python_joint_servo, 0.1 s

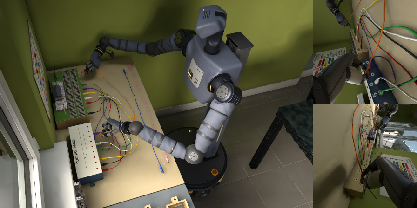R joints 19 43 12 67 94 -70 -134, 605 -489 74, 82 -3 -57, 8 99 7, 1, tips 14 35 125, 16 57 126, 6 45 64, -10 42 57, -21 41 52. L joints 40 24 -51 92 43 -39 -66, 640 19 74, 82 -4 -58, 6 100 2, 0, tips 14 -37 124, 16 -57 126, 7 -45 63, -10 -43 56, -22 -42 51. Torso joints 683. Base. Camera 798 962 1413, -29 -59 -76, -92 38 5
right.servo_j([0.334, 0.743, 0.206, 1.168, 1.644, -1.217, -2.347])
right.gripper.move(0.001)
right.move_thumb(0.014, 0.035, 0.125)
right.move_index(0.016, 0.057, 0.126)
right.move_middle(0.006, 0.045, 0.064)
right.move_ring(-0.010, 0.042, 0.057)
right.move_little(-0.021, 0.041, 0.052)
left.servo_j([0.695, 0.423, -0.884, 1.609, 0.750, -0.678, -1.144])
left.gripper.move(0.000)
left.move_thumb(0.014, -0.037, 0.124)
left.move_index(0.016, -0.057, 0.126)
left.move_middle(0.007, -0.045, 0.063)
left.move_ring(-0.010, -0.043, 0.056)
left.move_little(-0.022, -0.042, 0.051)
torso.move(0.683)
base.move(0.000, 0.000, 0.000)

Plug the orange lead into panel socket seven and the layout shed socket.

right.servo_j([0.350, 0.744, 0.198, 1.147, 1.648, -1.232, -2.362])
right.gripper.move(0.000)
right.move_thumb(0.015, 0.044, 0.122)
right.move_index(0.017, 0.049, 0.123)
left.servo_j([0.701, 0.421, -0.892, 1.597, 0.767, -0.666, -1.160])
left.move_thumb(0.016, -0.047, 0.121)
left.move_index(0.017, -0.047, 0.122)
